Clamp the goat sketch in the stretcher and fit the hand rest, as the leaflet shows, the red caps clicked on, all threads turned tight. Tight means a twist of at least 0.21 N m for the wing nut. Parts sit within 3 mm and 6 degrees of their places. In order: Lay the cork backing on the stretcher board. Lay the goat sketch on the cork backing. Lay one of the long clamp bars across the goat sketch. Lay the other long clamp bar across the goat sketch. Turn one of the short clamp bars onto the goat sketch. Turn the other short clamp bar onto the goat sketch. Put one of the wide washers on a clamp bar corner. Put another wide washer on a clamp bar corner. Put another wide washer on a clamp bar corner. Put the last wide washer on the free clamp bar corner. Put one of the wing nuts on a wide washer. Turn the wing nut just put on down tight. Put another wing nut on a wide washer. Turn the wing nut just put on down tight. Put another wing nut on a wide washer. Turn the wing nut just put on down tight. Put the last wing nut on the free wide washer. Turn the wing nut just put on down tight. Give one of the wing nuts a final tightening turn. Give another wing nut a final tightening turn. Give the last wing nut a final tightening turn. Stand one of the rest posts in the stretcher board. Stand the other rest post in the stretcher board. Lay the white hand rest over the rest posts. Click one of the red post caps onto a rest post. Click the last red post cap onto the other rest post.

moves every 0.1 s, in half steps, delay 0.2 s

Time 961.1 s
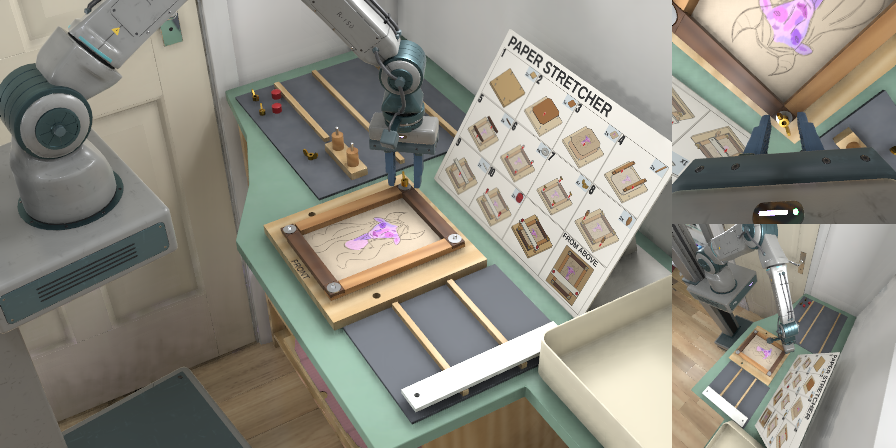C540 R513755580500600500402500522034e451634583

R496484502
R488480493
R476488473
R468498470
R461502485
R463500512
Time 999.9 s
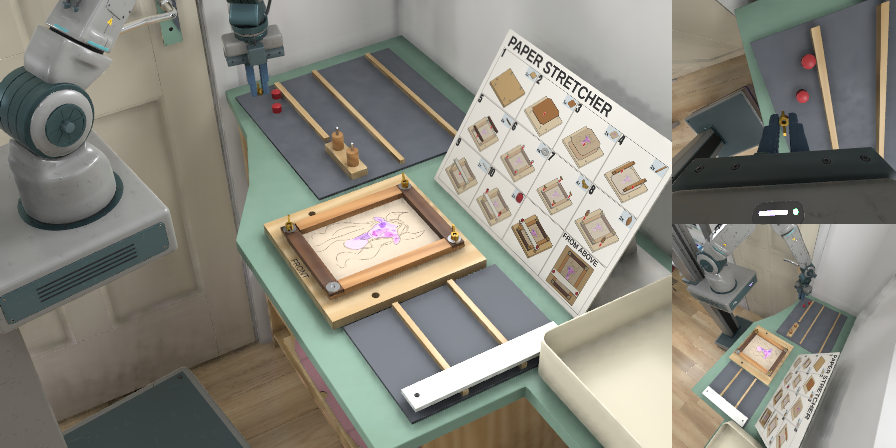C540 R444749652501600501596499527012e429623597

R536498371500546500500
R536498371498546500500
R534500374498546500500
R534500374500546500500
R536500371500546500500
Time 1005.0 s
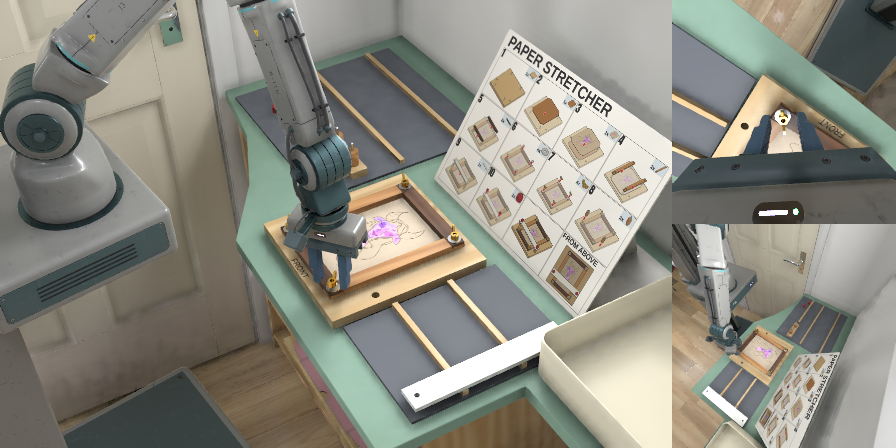C540 R481754518500600500408500538034e450618548

R457500493
R465500520
R477502542
R501502552
R525500552
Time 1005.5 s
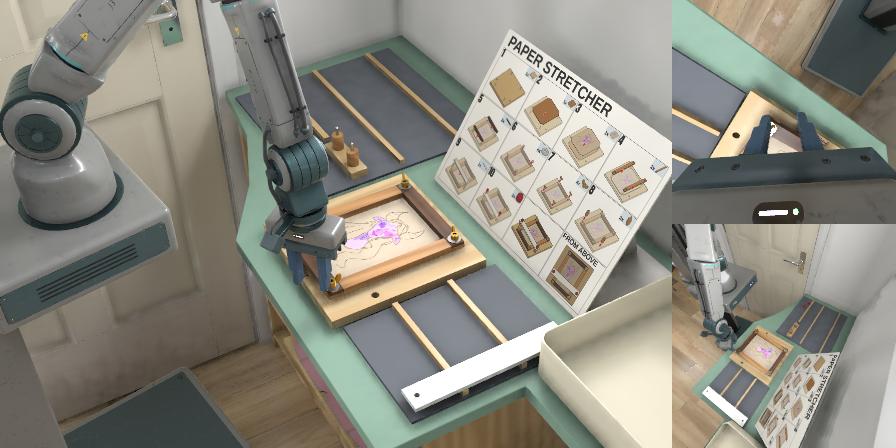C540 R473752516500600500408500539034e446614544

R539500538
R543500509
R537500480
R523500458
R501500448
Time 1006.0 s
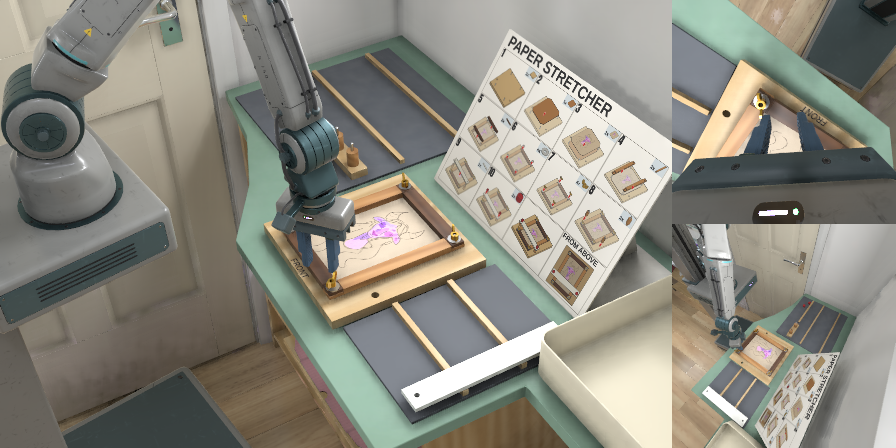C540 R478752526500600500408500539033e447616553

R477500447
R461500462
R455500489
R463502518
R477500542
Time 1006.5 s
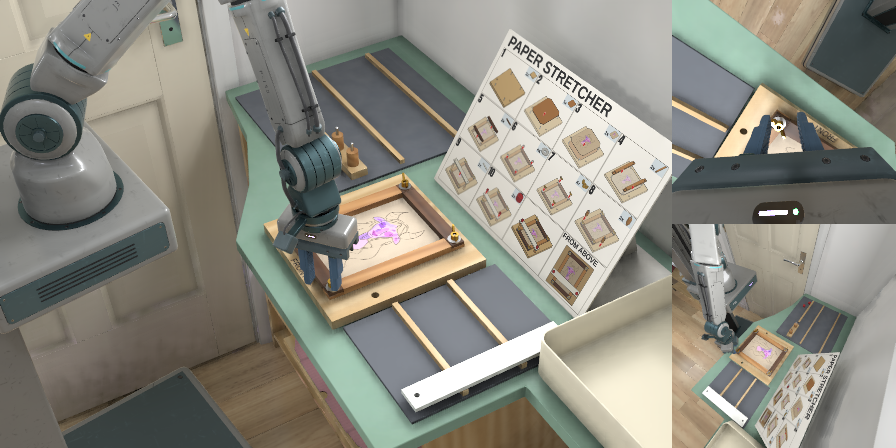C540 R477752515500600500408500539034e448616545

R497500552
R521500553
R537502538
R545502513
R537500484
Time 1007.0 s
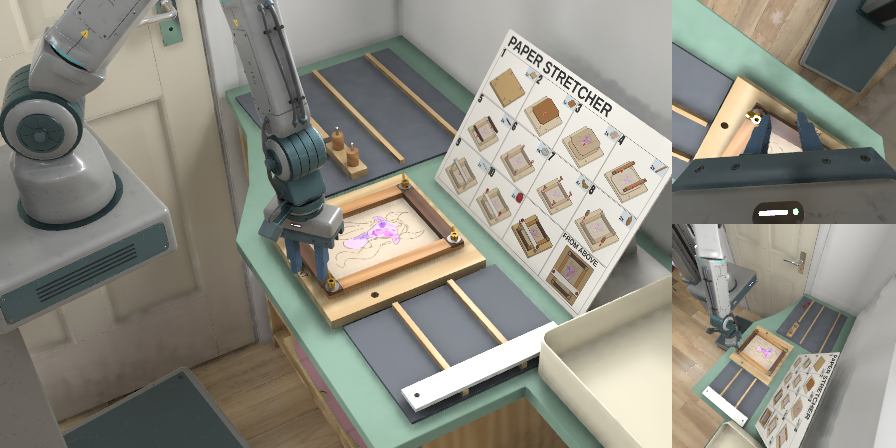C540 R474752523500600500408500539034e445615550

R526500462
R503500450
R481500447
R463500460
R455500485
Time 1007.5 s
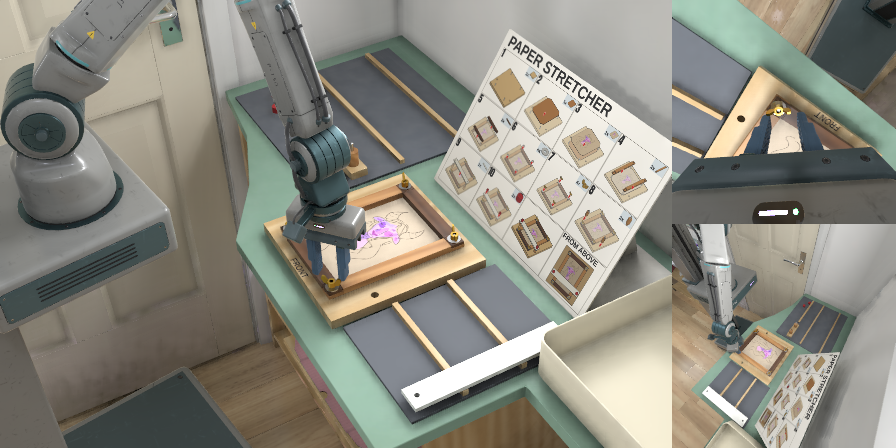C540 R481753520500600500408500538034e449618550

R461500515
R474500538
R495500552
R518500555
R535502542
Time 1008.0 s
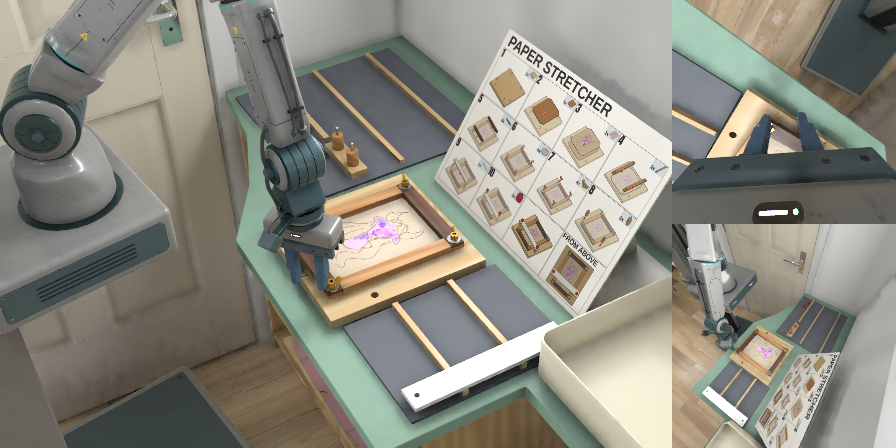C540 R473753518500600500408500539034e446614545

R545502519
R539500487
R528500462
R505500450
R483500447
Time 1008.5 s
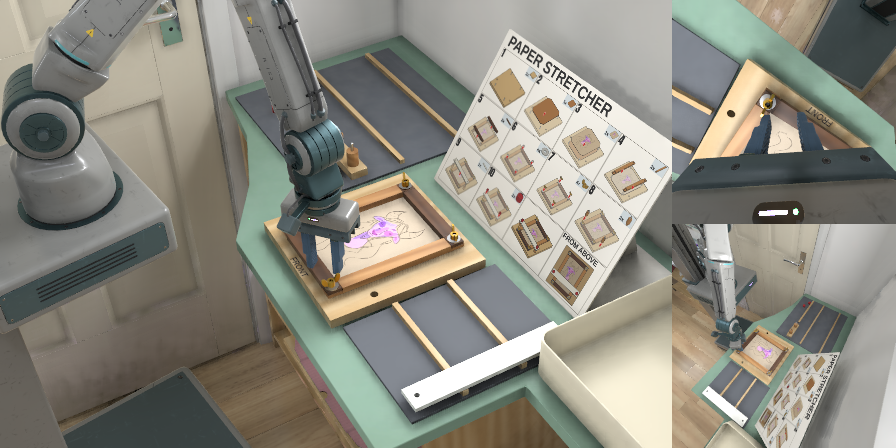C540 R480753525500600500408500539034e448617553

R465500458
R457500483
R459500513
R472500536
R493500549
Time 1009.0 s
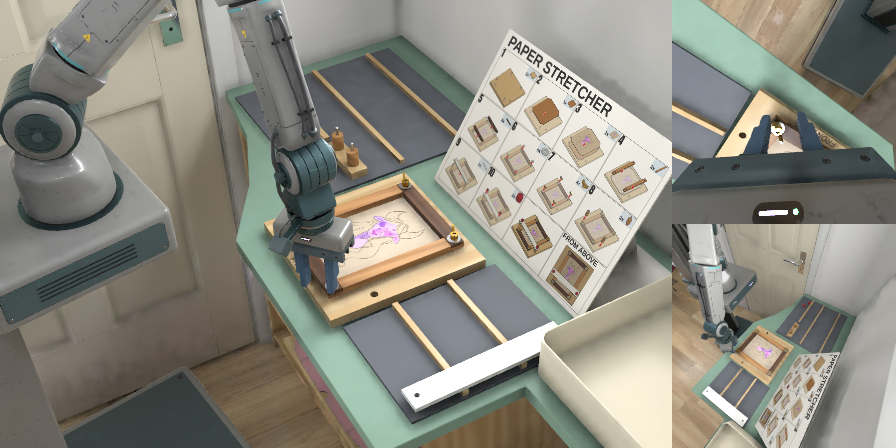C540 R476753515500600500408500538034e447616544

R517500549
R524500536
R518502525
hold
R502500502
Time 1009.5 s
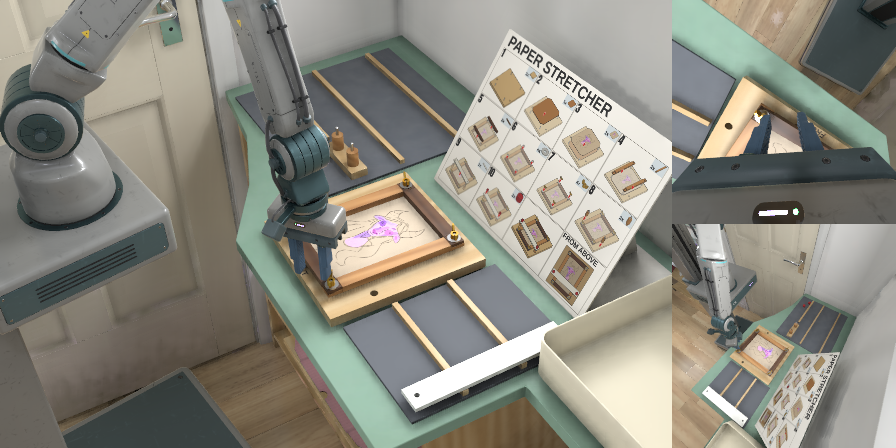C540 R474753523500600499408500540033e446615550

hold
R502494500
R500486500
R502480498500482500500
R504482496500452500500
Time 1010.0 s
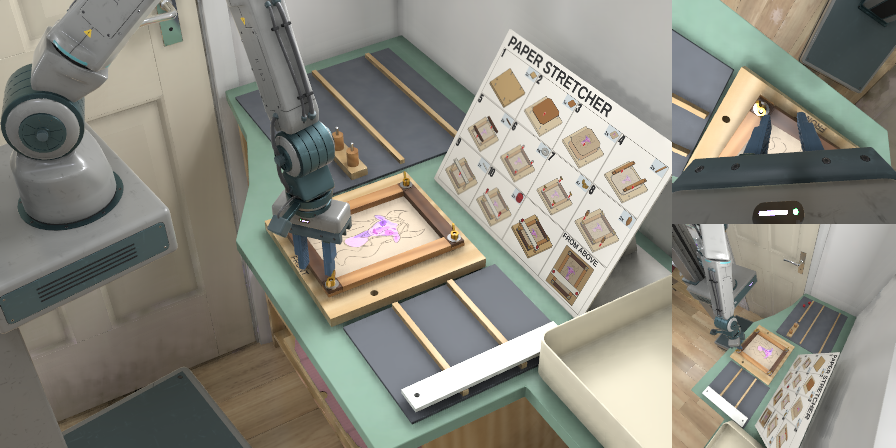C540 R476753525500600500408500539034e446615551

R506488494500424500500
R506494494500408500500
R506498496500400500500
R506500496500398500500
R508500493500398500492
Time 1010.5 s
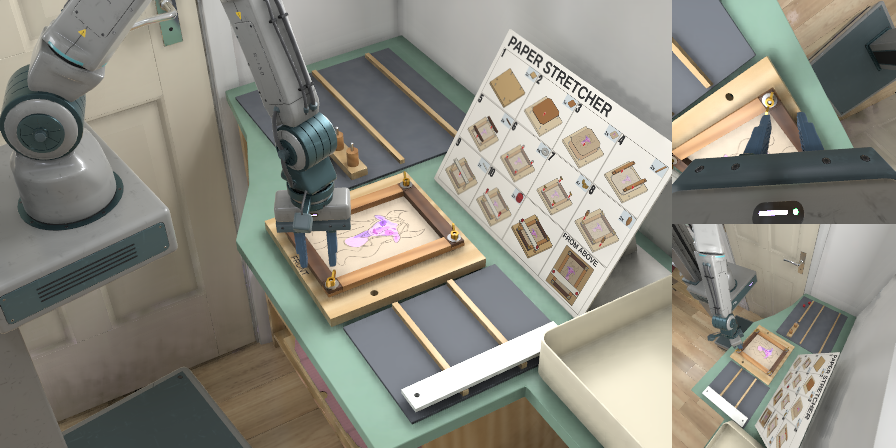C540 R477749524500600500400500492034e443612547

R506500494500400500500
R506500494500400500500
R506500494500400500500
R508500493500398500500
R508500493500398500500
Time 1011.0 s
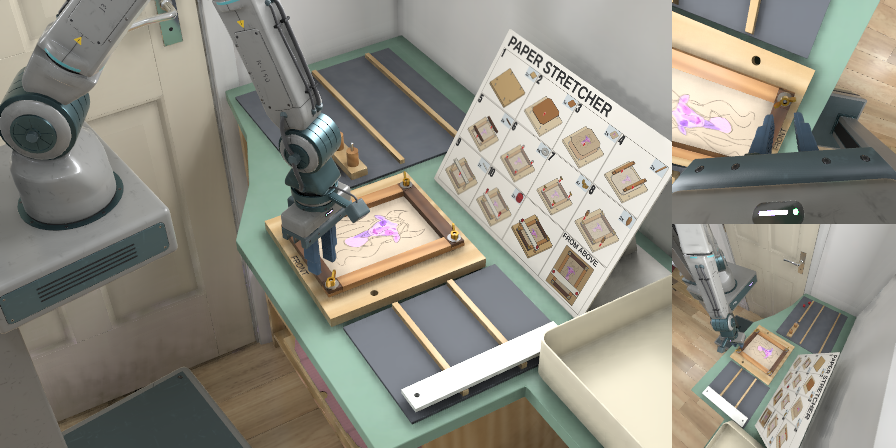C540 R478749523500600500446500416026e442611538

R508502493500398500500
R506502494500400502500
R506500494500400502500e495504454
R506500494500400500500
R506500494500420500500
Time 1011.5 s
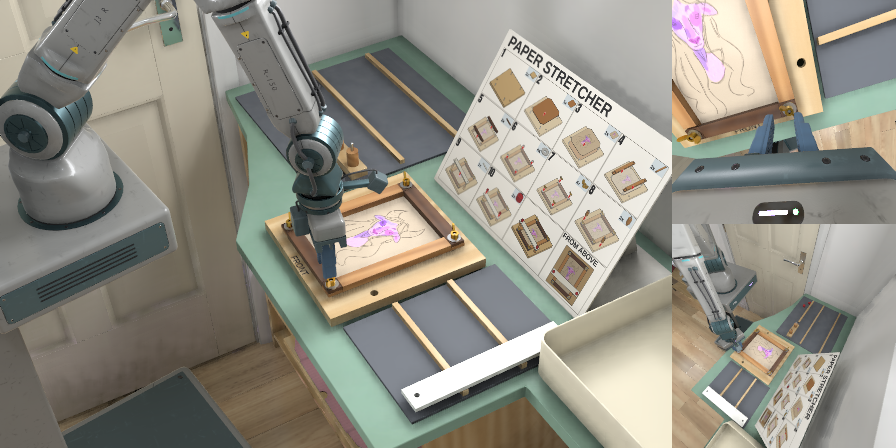C540 R480749521500600500534500406026e441612528

R502500498500460500500
R500500500500490500500
hold
hold
R502502500500468500500
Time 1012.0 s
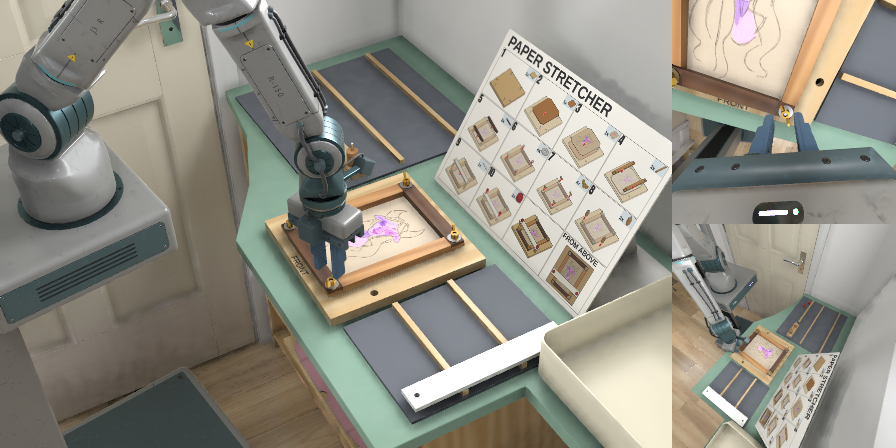C540 R481749520500600500578500437026e440612521

R504504498500442500500
R504502496500452500500
hold
hold
hold
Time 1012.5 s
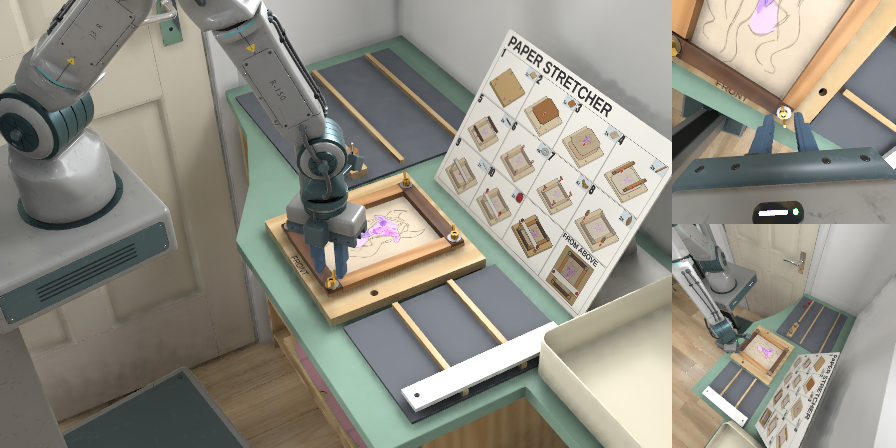C540 R482750520500600500592500460026e440613518

R498508500500528500500
R498518500500550500500
R498526500500542500500
R500528500500520500500
R500520500
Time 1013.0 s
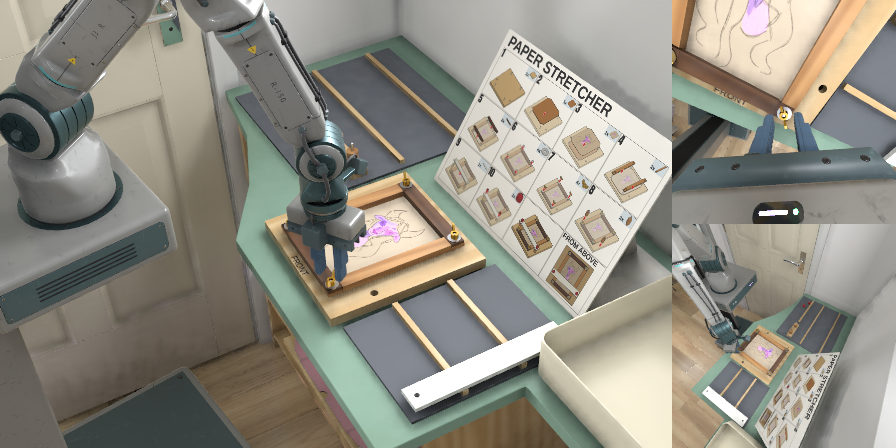C540 R482751520500600500584500446026e442614520

R500508500500502500474
hold
hold
hold
R500500500500502500500
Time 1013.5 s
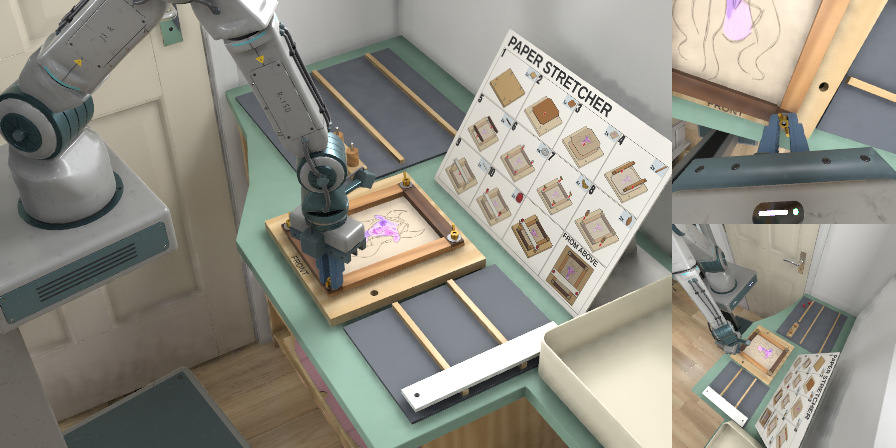C540 R482756520500600500579500438011e445617520

R500500500500520500500
R500500500500546500500
R500500500500576500500
R500500500500598500500
R498498500500610500500
R498498502500612500500
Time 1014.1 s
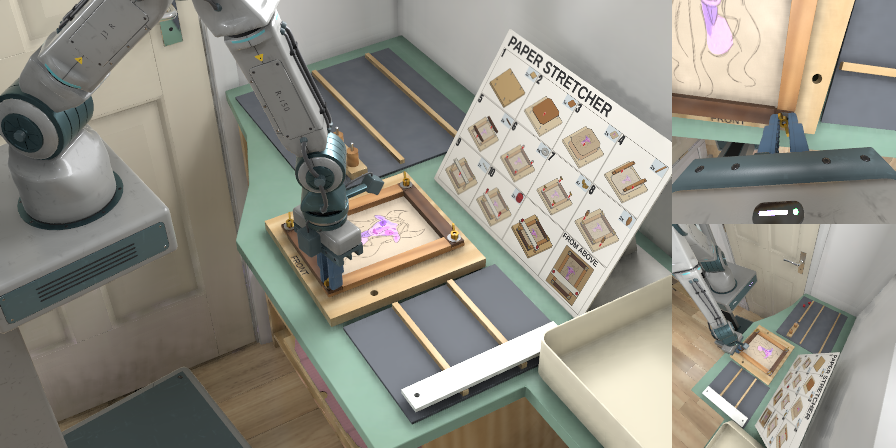C540 R482756520500600500557500418011e445617523

R498498502500610500500
R498498502500610500500
R498498502500610500500
R500498504500612500500
R500498504500612500500
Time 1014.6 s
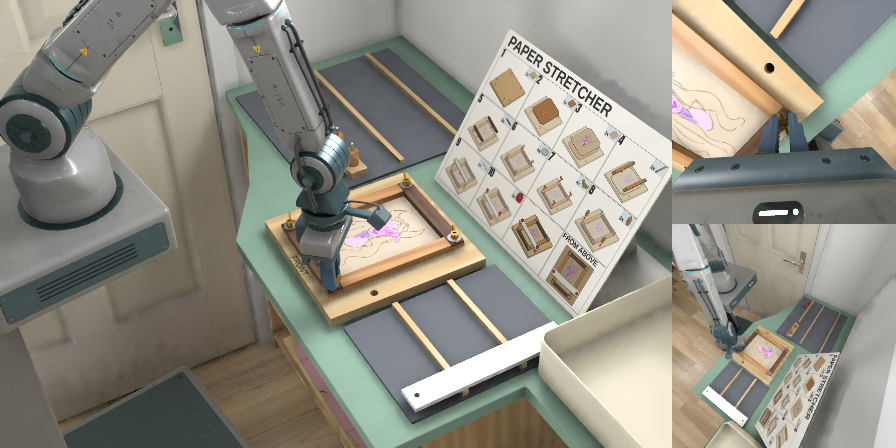C540 R482756519500600500472500404011e447617532

R500498504500610500500
R502498504500600500500
R502498502500584500500
R502498502500560498500
R502498502500538498500
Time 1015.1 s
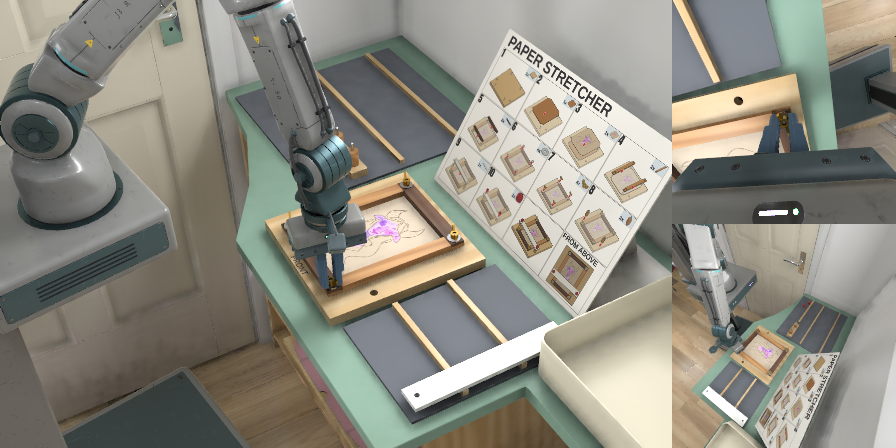C540 R481756519500600500405499470011e450618542

R502498502500520498500
hold
hold
R502498502500504498515
hold
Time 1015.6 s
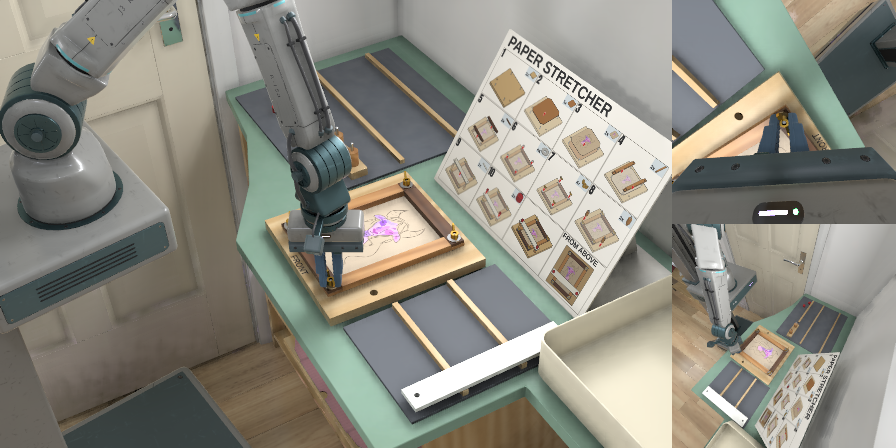C540 R481756520499600500400499506011e450619545

hold
R500500500
R500498500
R500484500
R502472504500494500500
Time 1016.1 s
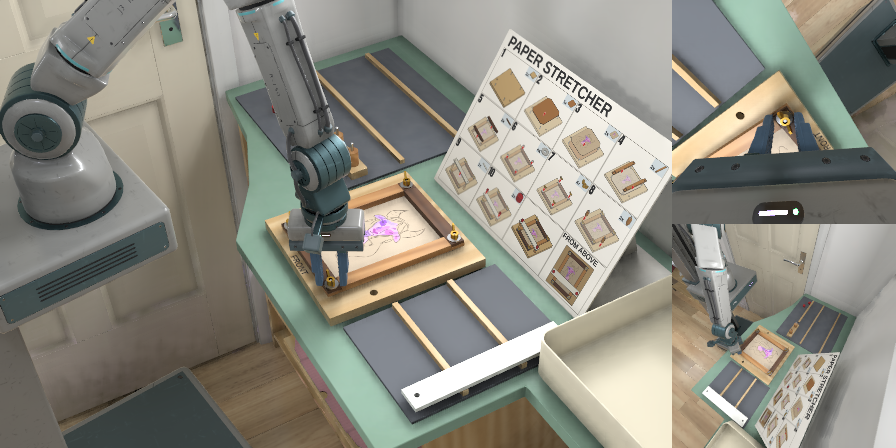C540 R481755520500600500400500508026e450618545

R509468521500468500500
R521476541500438502500
R532486556500412502500
R534496566500398500500
R536500568500392500500
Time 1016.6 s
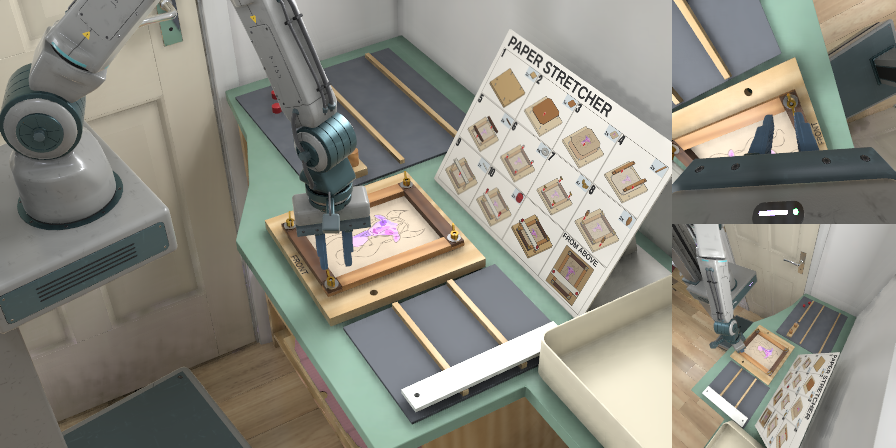C540 R484749525500600500402500479026e446615548

R536500568500390500500
R537502570500390500500
R537502570500392500500
R537500570500392500500
R536500568502392500500
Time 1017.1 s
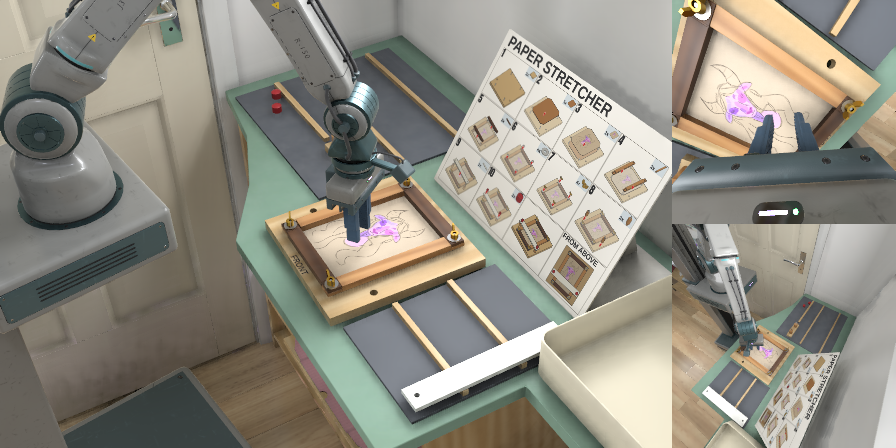C540 R494749543500600500463500407026e447616550

R536500568502392500500
R536500568500392500500
R539500570500392500500
R537502570500392500500
R536502568500392500500
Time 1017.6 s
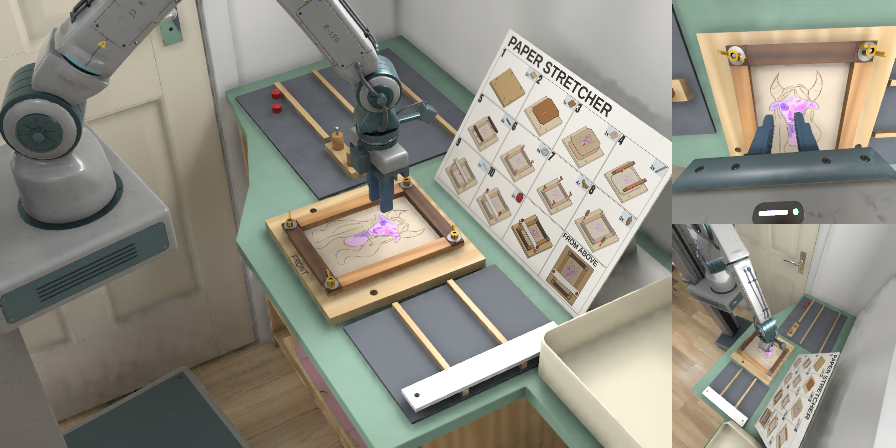C540 R503749561500600500557500418026e451620551

R534500564500398500500
R523500541500436500500
R509500515502476500500
hold
hold
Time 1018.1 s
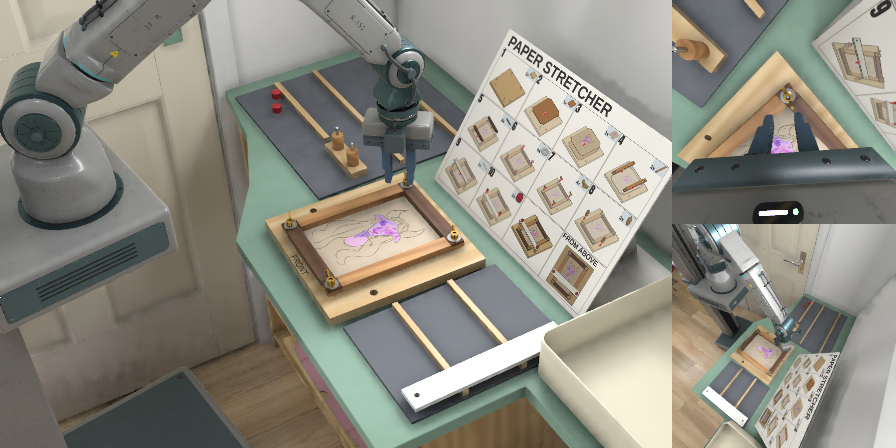C540 R511750576500600499598500481026e456626550

R511502521500466500500
R521504541500436500500
R518504533500448500500
hold
hold
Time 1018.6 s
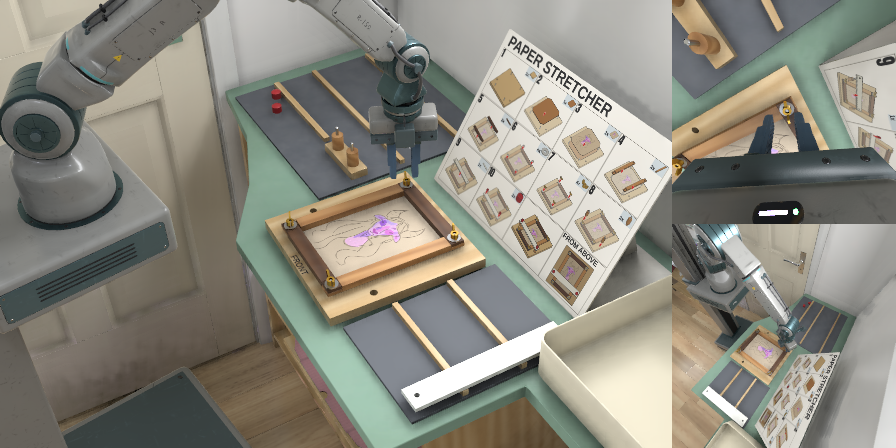C540 R513750581500600500600500509026e458629550

hold
R502506500500526500500
R502514498500546500500
R502522500500540500500
R500526500
